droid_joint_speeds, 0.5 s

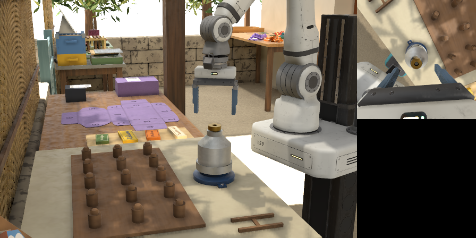R joints 1 0 134 0 46 133, 391 -3 198, 0 0 -100, 72 -70 0, 96. Torso joints 509. Camera 1128 961 511, -52 -81 -27, -84 54 -1

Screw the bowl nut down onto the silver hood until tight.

[0.00, -0.15, -0.14, 0.00, 0.29, 0.00, 0.00, 0.000]
